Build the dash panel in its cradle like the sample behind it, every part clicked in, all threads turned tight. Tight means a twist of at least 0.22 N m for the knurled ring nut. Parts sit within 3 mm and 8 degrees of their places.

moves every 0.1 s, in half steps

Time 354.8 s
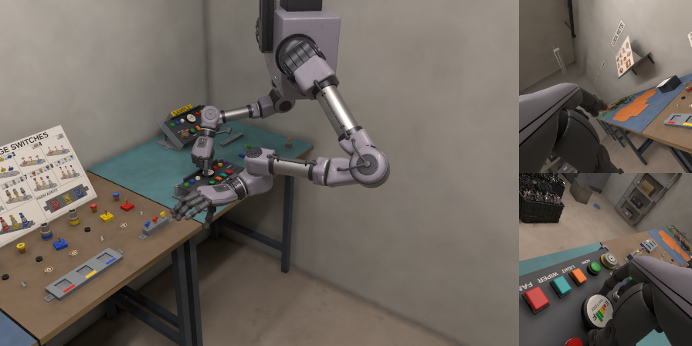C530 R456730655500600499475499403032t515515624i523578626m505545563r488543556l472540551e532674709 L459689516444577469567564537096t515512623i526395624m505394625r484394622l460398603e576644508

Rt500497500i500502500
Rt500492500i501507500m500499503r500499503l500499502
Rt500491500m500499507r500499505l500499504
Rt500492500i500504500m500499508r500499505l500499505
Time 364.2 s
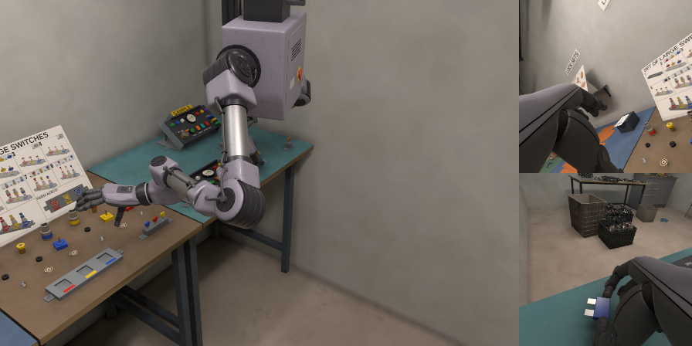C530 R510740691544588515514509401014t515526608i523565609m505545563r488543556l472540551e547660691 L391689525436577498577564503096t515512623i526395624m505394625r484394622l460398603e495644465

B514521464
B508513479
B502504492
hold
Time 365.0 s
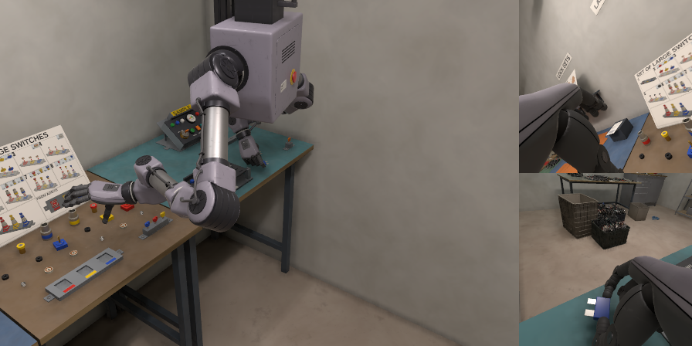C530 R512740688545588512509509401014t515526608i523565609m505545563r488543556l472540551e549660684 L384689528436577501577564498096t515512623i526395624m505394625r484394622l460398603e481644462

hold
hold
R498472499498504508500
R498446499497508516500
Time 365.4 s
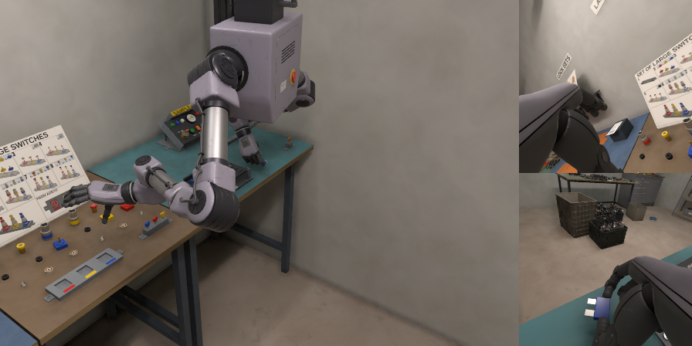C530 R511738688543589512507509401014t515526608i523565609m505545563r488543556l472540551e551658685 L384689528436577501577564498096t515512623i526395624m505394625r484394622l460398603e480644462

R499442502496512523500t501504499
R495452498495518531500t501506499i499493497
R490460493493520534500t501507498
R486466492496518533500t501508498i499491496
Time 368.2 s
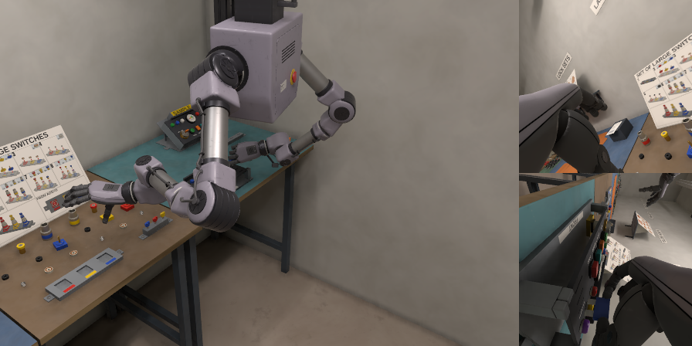C530 R478726671428547552435483426014t515526609i522565609m505545563r488543556l472540551e580653636 L384689528436577501577564499096t515512623i526395624m505394625r484394622l460398603e480644462

hold
R500504500496500498500
R501508503494500499500
R501510503
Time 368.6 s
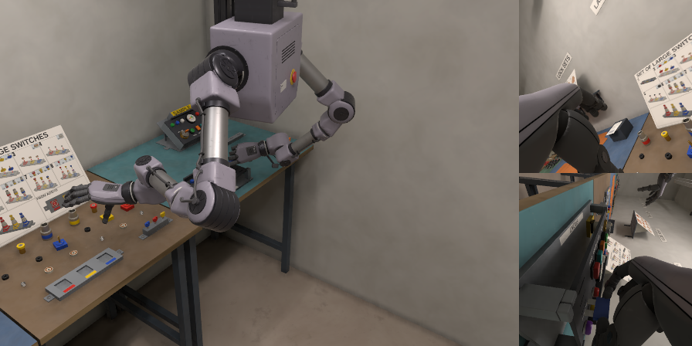C530 R478727671429548551435481426014t515526609i522565609m505545563r488543556l472540551e580654636 L384689528436577501577564498096t515512623i526395624m505394625r484394622l460398603e480644462

R499508502
R500510500
R500508500
R500504500
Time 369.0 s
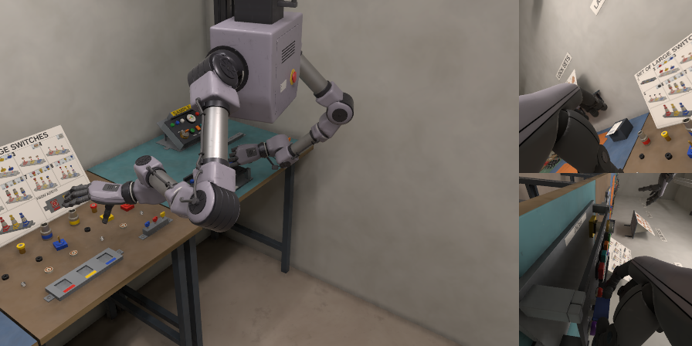C530 R478729671429548551435481426014t515526609i522565609m505545563r488543556l472540551e579655636 L384689528436577501577564498096t515512623i526395624m505394625r484394622l460398603e480644462

R500502500
hold
hold
R500504500
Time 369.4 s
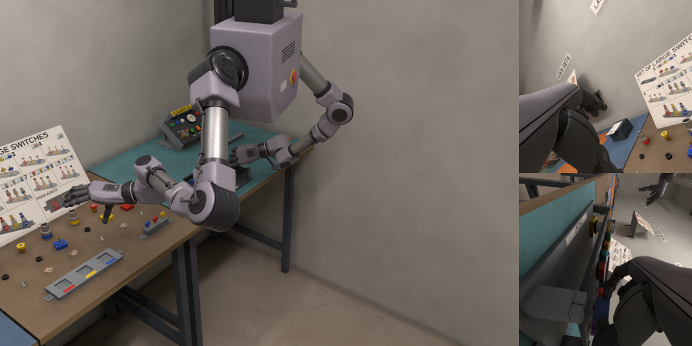C530 R478729671429548551435481426014t515526609i522565609m505545563r488543556l472540551e578655636 L384689528436577501577564498096t515512623i526395624m505394625r484394622l460398603e480644462

R500508500
R500508500
R500504500t501504499i500495498
Rt501502500i500498500
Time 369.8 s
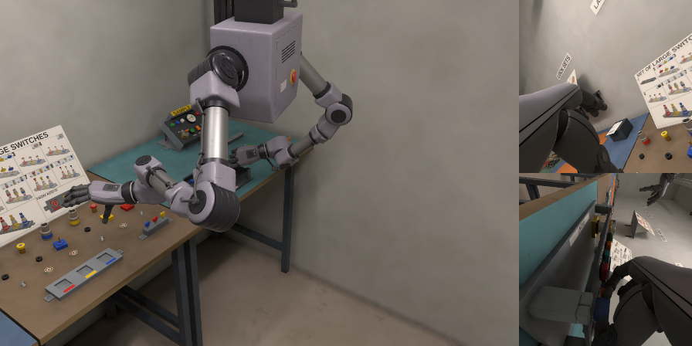C530 R478730671428548551435481426014t515526609i522565609m505545563r488543556l472540551e578656636 L384689528436577501577564498096t515512623i526395624m505394625r484394622l460398603e480644462

Rt500499500i500501500
hold
Rt500499500i500501500
Rt500499500i500501500
Rt500497500i500503500
Rt501494500i501507500m500499503r500499503l500499502
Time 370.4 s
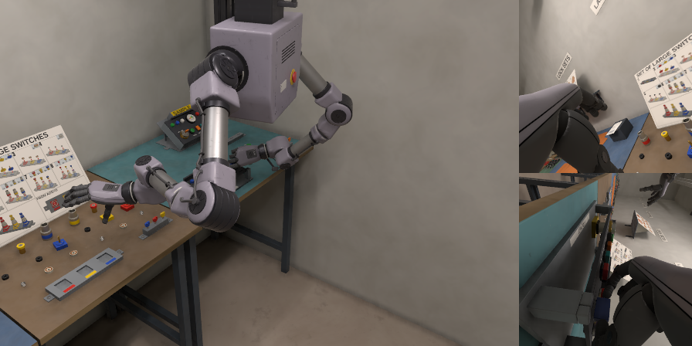C530 R478730671429548551435481426017t515523609i523567610m505545563r488543556l472540551e578656636 L384689528436577501577564498096t515512623i526395624m505394625r484394622l460398603e480644462

Rt501496500m500500506r500499505l501498505
Rm500500506r500499505l501498506
Ri500501500m500500506r500499506l500499505
Rm500499505r500499505l500500504
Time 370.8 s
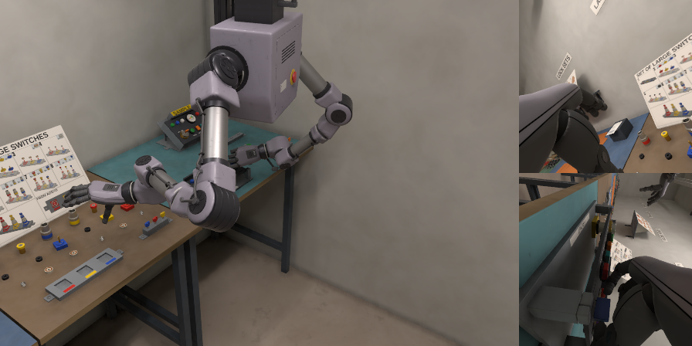C530 R478730671429548551435481426024t516519609i523573610m505544571r489541563l473538557e578656636 L384689528436577501577564498096t515512623i526395624m505394625r484394622l460398603e480644462

Rm500499504r500499504
hold
hold
R500492500m500500501
R500484500
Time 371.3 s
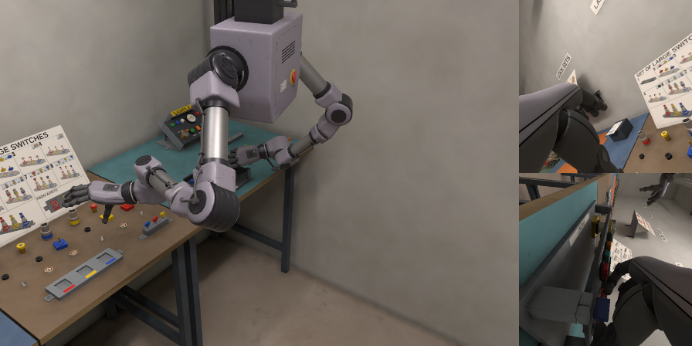C530 R478730671429548551435481426024t516519609i523573610m505543574r489540566l473538559e578655636 L384689528436577501577564498096t515512623i526395624m505394625r484394622l460398603e480644462

R500480500
R499480502498500499500t500501500
R503476508493494490500t500504499i500497499m500500499
R508472517489486482500t500501500i500499500m500501500
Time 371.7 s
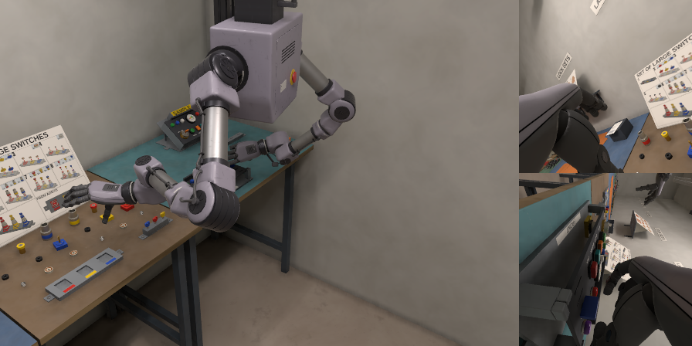C530 R478726671429550550435481427023t516520609i523573610m505543574r489540566l473538559e581652639 L384689528436577501577564498096t515512623i526395624m505394625r484394622l460398603e480644462

R509474524485484475500m500500501
R510482527484482473500m500500501
R511486529486482472500
R512488536486482472500
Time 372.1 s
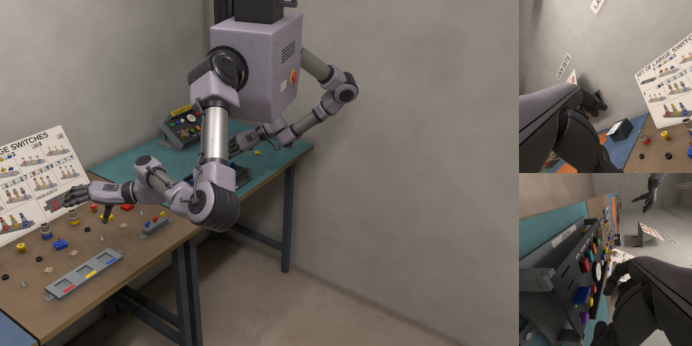C530 R481722677436569533442485420022t516521609i523572610m505544575r489540566l473538559e584642662 L384689528436577501577564498096t515512623i526395624m505394625r484394622l460398603e480644462

R514488542486482472500
R518490543489482471500
R520492547489482471500
R521494551489482471500
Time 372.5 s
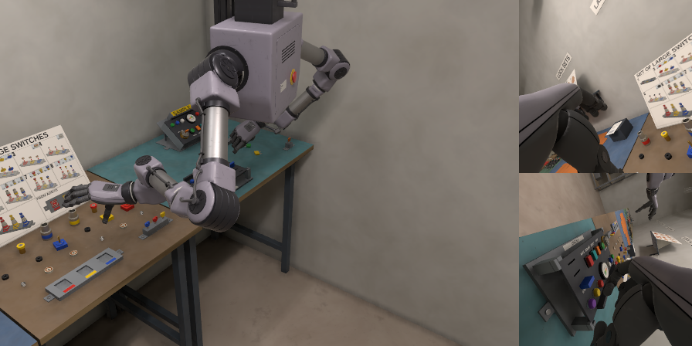C530 R485720685449584518451489413022t516520609i523572610m505544575r489540566l473538559e578628688 L384689528436577501577564498096t515512623i526395624m505394625r484394622l460398603e480644462

R522496554492482470500
R520496553492482470500
R519498550494482471500
R520498553494480469500
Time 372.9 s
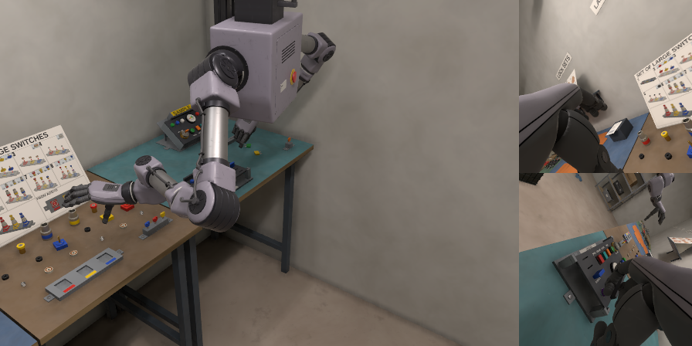C530 R490720696467594507462494408022t516520609i523572610m505544575r489540566l473538559e566618704 L384689528436577501577564498096t515512623i526395624m505394625r484394622l460398603e480644462

R522498554494482469500
R522500554496482470500
R522504552497482468500
R521508551498482466500
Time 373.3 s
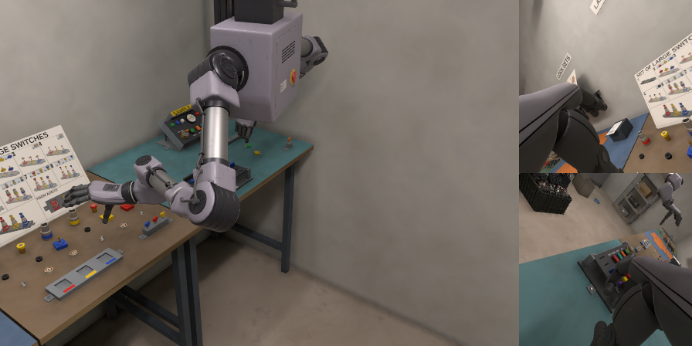C530 R496720708489599501474498403022t516520609i523572610m505544575r489540566l473538559e560625705 L384689528436577501577564498096t515512623i526395624m505394625r484394622l460398603e480644462

R520512549500482467500
R518516543501482470500
R515522540502482468500
R513526534502482468500
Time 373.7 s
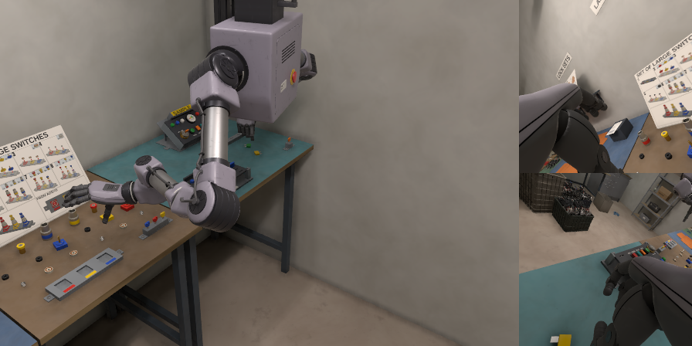C530 R501723718513599502487503401022t516520609i523572610m505544575r489540566l473538559e550639703 L384689528436577501577564499096t515512623i526395624m505394625r484394622l460398603e480644462

R509530528503480469500
R507536523503480469500
R504542520506480468500
R502548514505482469500
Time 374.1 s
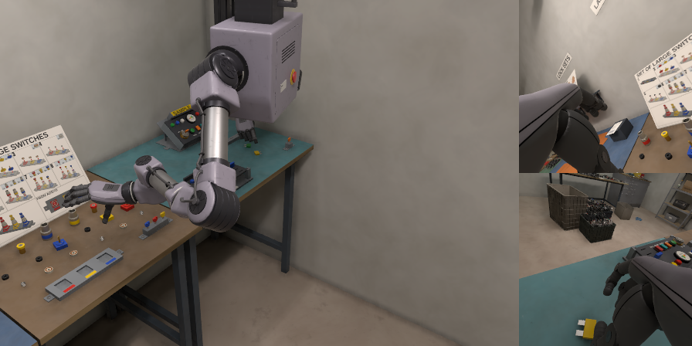C530 R504729724533594506500507400022t516520609i523572610m505544575r489540566l473538559e536651700 L384689528436577501577564499096t515512623i526395624m505394625r484394622l460398603e481644462

R498552508504486477500
R497554503504488486500
R498536499502492495500
hold
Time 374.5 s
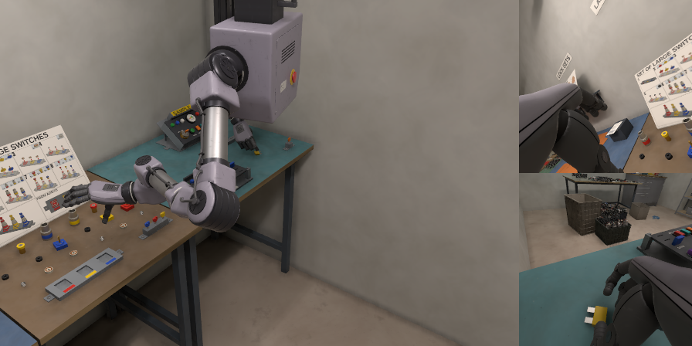C530 R505739726546588512510509401022t516520609i523572610m505544575r489540566l473538559e524656697 L384689528436577501577564498096t515512623i526395624m505394625r484394622l460398603e480644462

hold
hold
hold
hold
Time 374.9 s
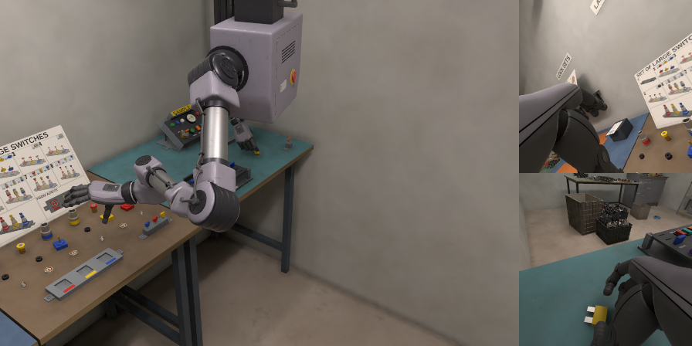C530 R505739726545588513511509401022t516520609i523572610m505544575r489540566l473538559e524656697 L384689528436577501577564498096t515512623i526395624m505394625r484394622l460398603e480644462

R501514498
R502526496500502500500
R499530497
R500526500t500502499i500498500
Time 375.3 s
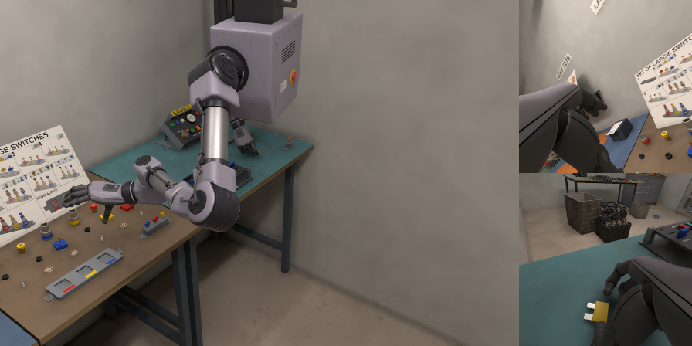C530 R505745725546588512510509401022t516520609i523572610m505544575r489540566l473538559e520657696 L384689528436577501577564498096t515512623i526395624m505394625r484394622l460398603e480644462

R500520500t500505499i500495500
R500514500t500504499i500497499m500500499
Rt499500500i500499500
Rt500502500i500499500
Rt500501500i500497500
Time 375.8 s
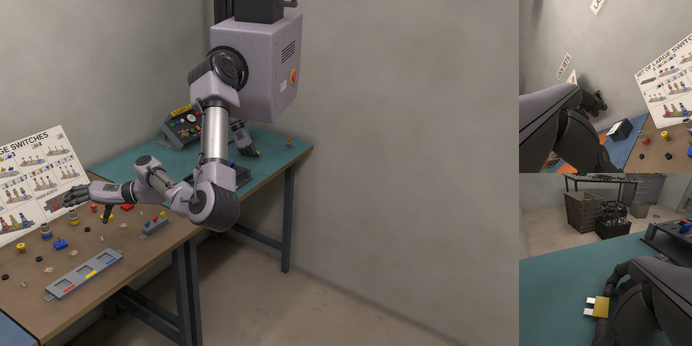C530 R505747725546588512510509401017t515524608i523569609m505544574r489540566l473538559e517658696 L384689528436577501577564498096t515512623i526395624m505394625r484394622l460398603e480644462

Rt501505499i500493498m500500497r500500497l500500498
Rt501510497i499488496
Rt500507498i499492497m500500497r500500497l500500497
Ri500495498m500500497r500500497
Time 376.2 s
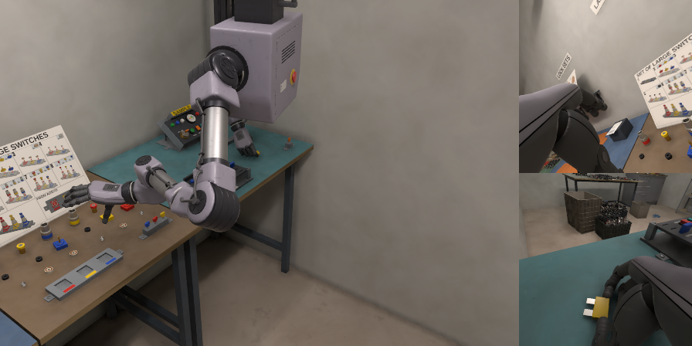C530 R505747725546588512510509401013t515526608i523565609m505544571r489540563l473538557e517658696 L384689528436577501577564499096t515512623i526395624m505394625r484394622l460398603e480644462

Rt501506498i500494498m500500497l500500498
Rm500500497r500500497l500500498
Rm500500497r500501497l500500498
Rt501508498i499492497m500500497l500501498
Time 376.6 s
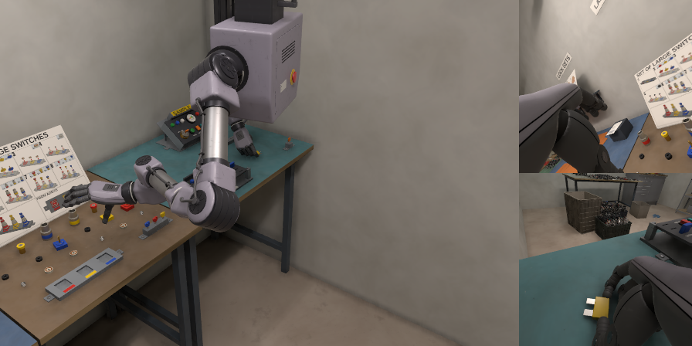C530 R505747725546588512510509401013t515526608i523565609m505544567r488541559l473538554e517658696 L384689528436577501577564498096t515512623i526395624m505394625r484394622l460398603e480644462

Rm500500497r500501498l500501498
R500496500i499491497m500500497r500501498l500501498
R500490500t501509497m500501498l500501498
R500484500i499491496r500501499
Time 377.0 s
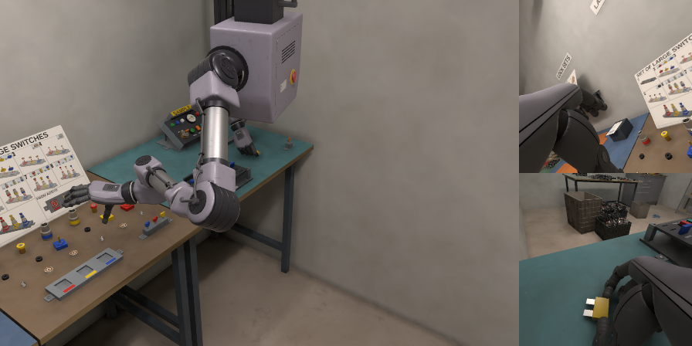C530 R505746725546588512510509401013t515526608i522565610m505544563r488542556l472539552e518658696 L384689528436577501577564498096t515512623i526395624m505394625r484394622l460398603e480644462

R500480500m500501499r500501499l500501499
R500474500i499490495
R501468503501498503500t502510497
R496462523506494505500
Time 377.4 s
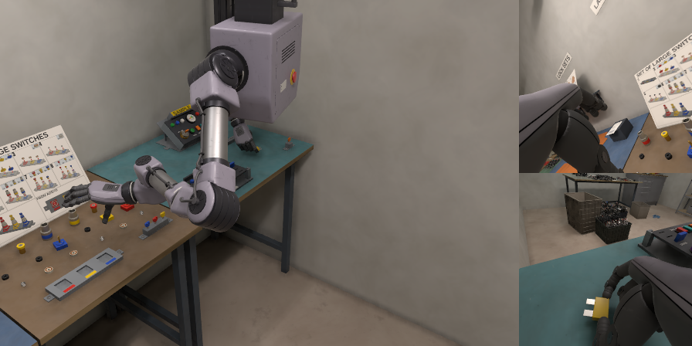C530 R505741725545588513510509401013t515526608i522565610m505545563r488543556l472540551e524657697 L384689528436577501577564498096t515512623i526395624m505394625r484394622l460398603e480644462

R494460541511488509500
R489460543511480514500t502511496i499489494
R490462533512472517500
R491468516507470519500t502512496
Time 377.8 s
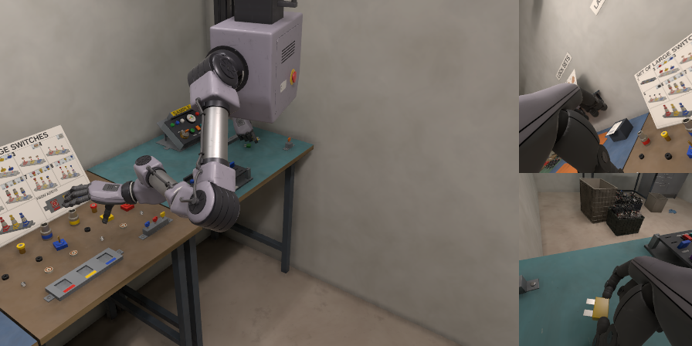C530 R502732734533591527523520405013t515526608i522565609m505545563r488543556l472540551e531652700 L384689528436577501577564498096t515512623i526395624m505394625r484394622l460398603e480644462

R489472504504468520500i499488494
R488472497500468520500t502513496
R489474491497468521500
R488476483495468520500
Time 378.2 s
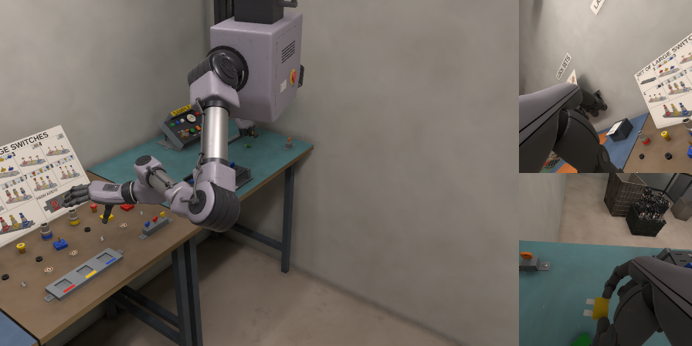C530 R499726734512594533542525413013t515526608i522565609m505545563r488543556l472540551e541645703 L384689528436577501577564498096t515512623i526395624m505394625r484394622l460398603e480644462

R488474479494468519500
R485474475491470520500
R483476470488470521500
R480478462486472522500
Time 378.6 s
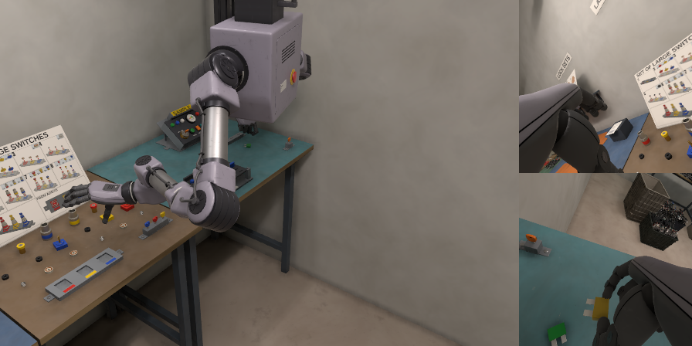C530 R496721729493596529555528421013t515526608i522565609m505545563r488543556l472540551e548637705 L384689528436577501577564498096t515512623i526395624m505394625r484394622l460398603e480644462

R478480457484474521500
R479482451481478522500
R475486444478480525500
R475490440477484527500
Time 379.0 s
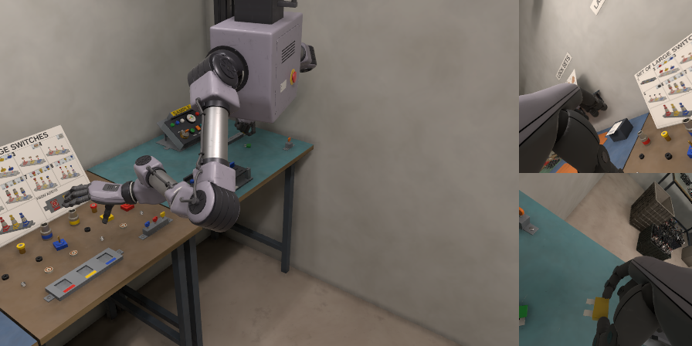C530 R489717717471595511565528430013t515526608i522565609m505545563r488543556l472540551e552630707 L384689528436577501577564498096t515512623i526395624m505394625r484394622l460398603e480644462

R474492437477488527500
R476494436475494526500
R476498436474498528500
R479502435474504528500
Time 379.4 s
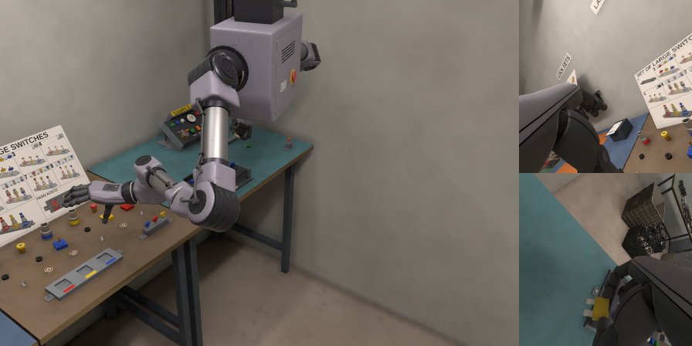C530 R483715702452587492564528428013t515526608i522565609m505545563r488543556l472540551e555629706 L384689528436577501577564498096t515512623i526395624m505394625r484394622l460398603e480644462

R480504438474508528500
R481504441474512528500
R484504444475516526500
R488504448476520524500
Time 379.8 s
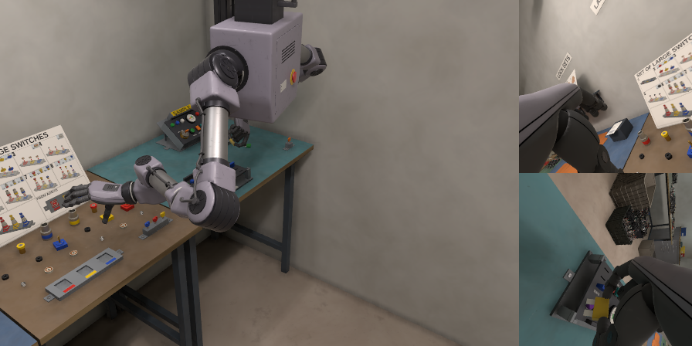C530 R479715689435574482552525418013t515526608i522565609m505545563r488543556l472540551e561633701 L384689528436577501577564498096t515512623i526395624m505394625r484394622l460398603e480644462

R490504449477522522500
R494504451479524521500
R495506454480526519500
R497506459481528518500
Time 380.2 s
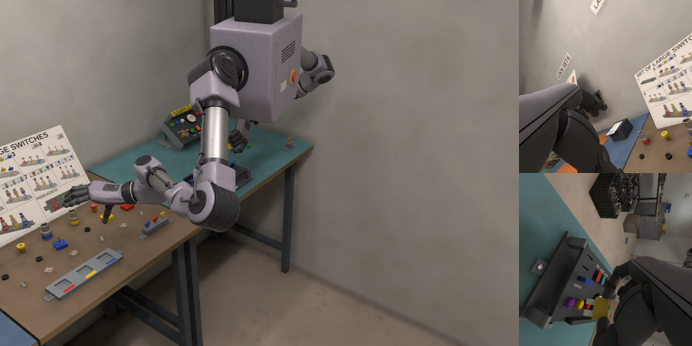C530 R476716679422560484533518407013t515526608i522565609m505545563r488543556l472540551e568638691 L384689528436577501577564498096t515512623i526395624m505394625r484394622l460398603e480644462

R500506462482528516500
R502506466483530514500
R503508469483532514500
R504508471483532512500
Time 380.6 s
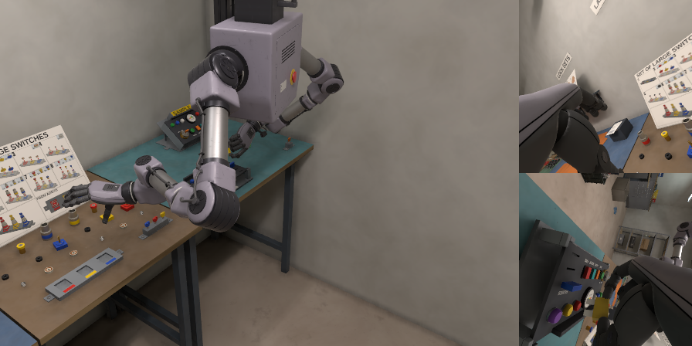C530 R476717672413549495509507401013t515526608i522565609m505545563r488543556l472540551e575643678 L384689528436577501577564498096t515512623i526395624m505394625r484394622l460398603e480644462

R505508476487534509500
R506508481488534508500
R509508484488534508500
R508508486488536508500
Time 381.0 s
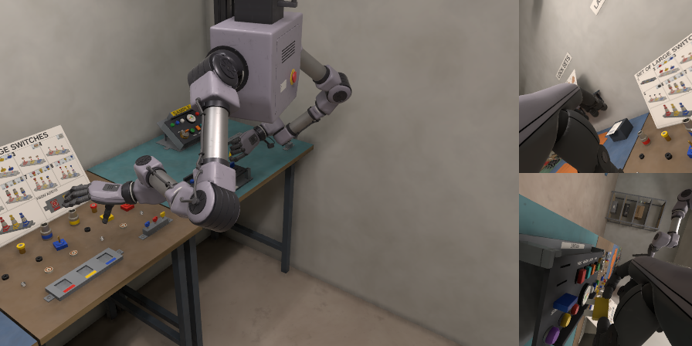C530 R478718668411544513484497401013t515526608i522565609m505545563r488543556l472540551e580646664 L384689528436577501577564498096t515512623i526395624m505394625r484394622l460398603e480644462

R509510489489536506500t503513496
R510510492489536504500
R510510493492536503500
R511512496490536502500
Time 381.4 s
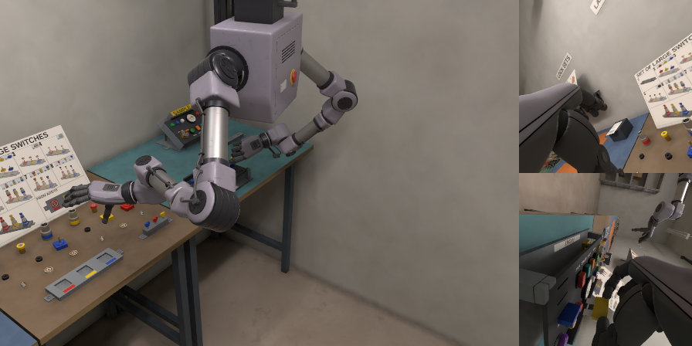C530 R480720667416543533458488410013t516527608i523565610m505545563r488543556l472540551e583648648 L384689528436577501577564499096t515512623i526395624m505394625r484394622l460398603e480644462

R510512498491536500500
R507508499496522500500
hold
hold
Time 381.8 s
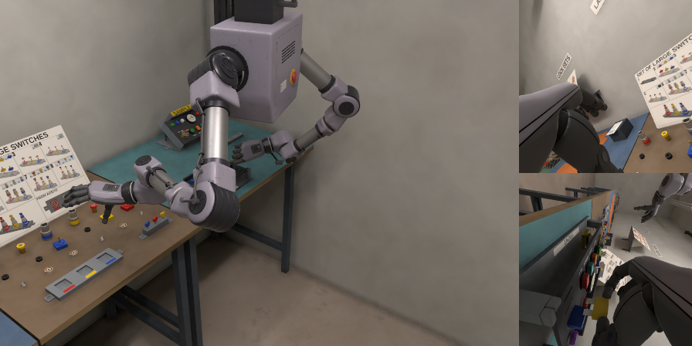C530 R482722667423544545444484419013t516527608i523565610m505545563r488543556l472540551e584649638 L384689528436577501577564498096t515512623i526395624m505394625r484394622l460398603e480644462

hold
R502514501496512498500
R506526501495524498500
R505520498495518498500
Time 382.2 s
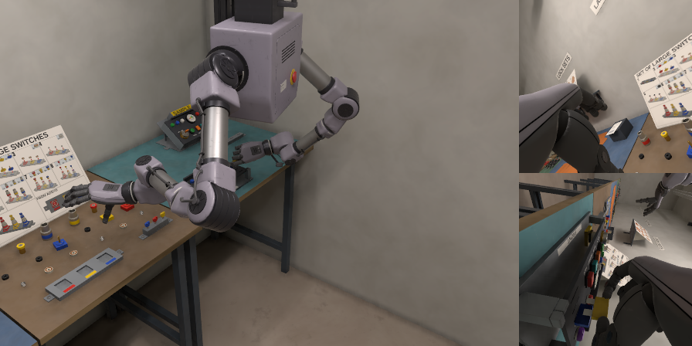C530 R482725668427546550437483424013t516527608i523565610m505545563r488543556l472540551e582650634 L384689528436577501577564498096t515512623i526395624m505394625r484394622l460398603e480644462

R503506499498506499500
hold
hold
R502502501498498499500
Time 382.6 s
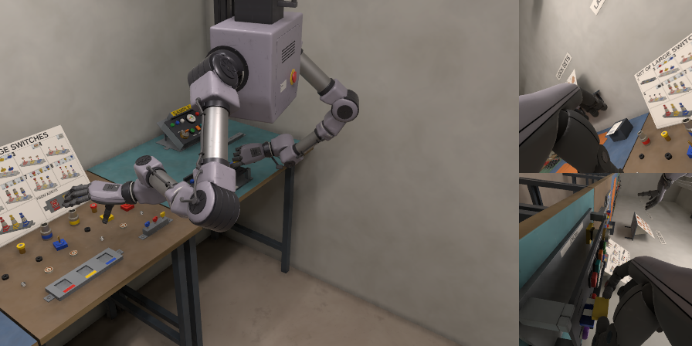C530 R483726667429547552435483426013t516527608i522565610m505545563r488543556l472540551e582651632 L384689528436577501577564498096t515512623i526395624m505394625r484394622l460398603e480644462

R505502504497496501500
R503504503
R500504500
R499506497
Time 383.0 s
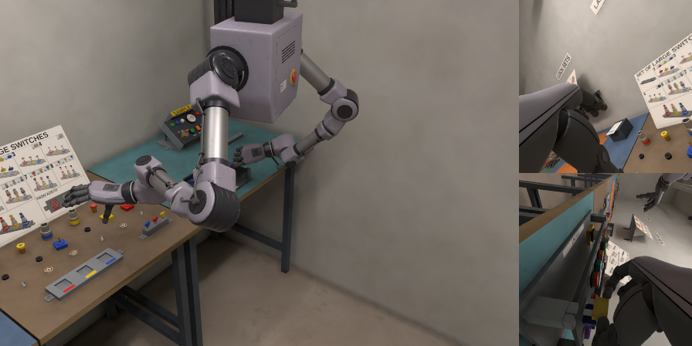C530 R483726668427547550436481425013t516527608i522565610m505545563r488543556l472540551e582651634 L384689528436577501577564498096t515512623i526395624m505394625r484394622l460398603e480644462

R500506500
R499508502
R500508500
hold
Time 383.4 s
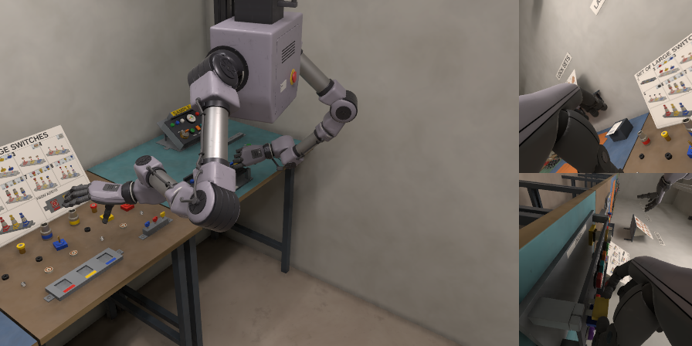C530 R483728668427547550436481425013t516527608i522565610m505545563r488543556l472540551e581652634 L384689528436577501577564498096t515512623i526395624m505394625r484394622l460398603e480644462

hold
hold
R500504500
R500510500
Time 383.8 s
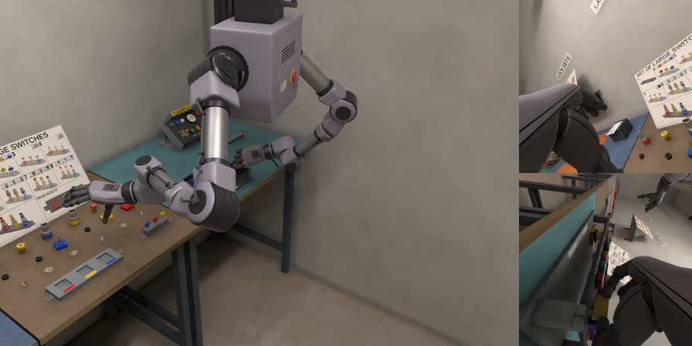C530 R483729668427547550436481425013t516527608i523565610m505545563r488543556l472540551e581652634 L384689528436577501577564498096t515512623i526395624m505394625r484394622l460398603e480644462

hold
R500504500t502509497i499490495
Rt501503499i500497499
Rt500499500i500501500
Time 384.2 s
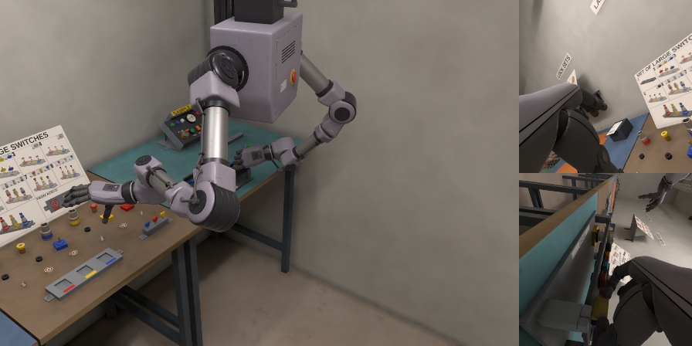C530 R483730668427547550436481425014t516526608i523565610m505545563r488543556l472540551e580653633 L384689528436577501577564498096t515512623i526395624m505394625r484394622l460398603e480644462

hold
Rt500499500i500501500
Rt500499500i500501500
Rt500497500i500503500
Rt500493501i501507500m500499503r500499503l500499502
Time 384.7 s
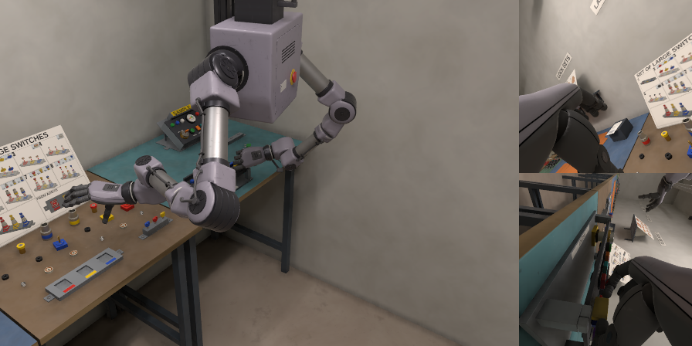C530 R483730668427547550436481425017t515524609i523568610m505545563r488543556l472540551e580653633 L384689528436577501577564498096t515512623i526395624m505394625r484394622l460398603e480644462

Rt500494500m500499506r500499505l500499504
Rt500498500i500503500r500499505l500499504
Rt500501499m500500506r500499506l500499505
Rm500500506r500499505l500499504
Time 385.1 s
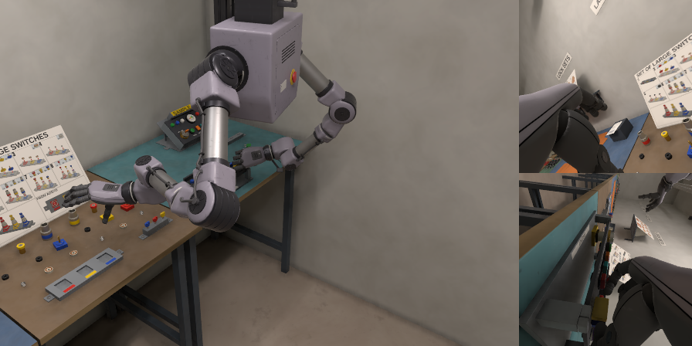C530 R483730668427547550436481425024t515519609i523573610m505544570r489541563l473539557e580653633 L384689528436577501577564498096t515512623i526395624m505394625r484394622l460398603e480644462

Rr500499504l500499504
Rm500500503
Rr500499501
hold
R500492500
